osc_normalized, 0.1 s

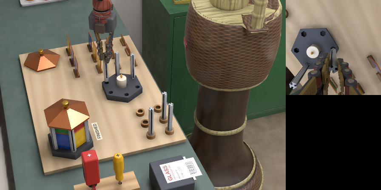R 550 203 1074, 0 0 -100, 95 -31 0, 14. Base. Camera 564 1667 2111, -8 -76 -65, -99 11 0

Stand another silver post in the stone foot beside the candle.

[0.006, 0.003, -0.012, 0.000, 0.000, 0.000, 1.00, 0.000, 0.000, 0.000]
